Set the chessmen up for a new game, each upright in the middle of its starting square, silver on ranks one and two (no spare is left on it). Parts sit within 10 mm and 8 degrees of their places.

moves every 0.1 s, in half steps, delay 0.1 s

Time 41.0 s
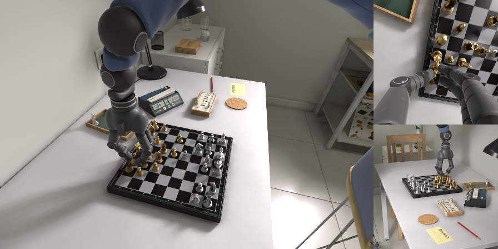C538 R464618360500600500599500489008t500485677i515514679m485519678e533477425

Rt500498500i500502500
Rt500498500
Rt500497500i500502500
Rt500497500i500502500
hold
hold
Rt500499500
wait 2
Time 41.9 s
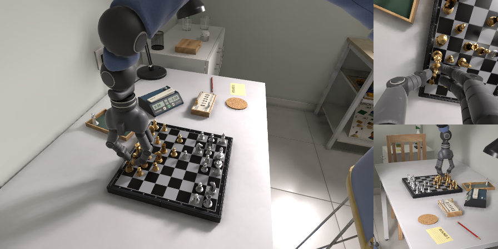C538 R464618360500600500599500489015t500480677i515518679m485519678e533477425

R503482498
R506464495500498500500
R523450490500496500500
R542446483500494500500
R560458476500492500500
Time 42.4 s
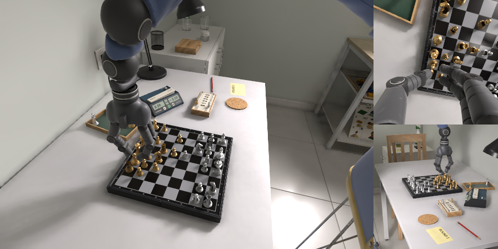C538 R467610359500600500600500491016t500480677i515518679m485519678e536473426

R568480473502490499500e519480508
R554492479502492499500e511488504
R535496486500494497500e505496504
R517500492
R505502496
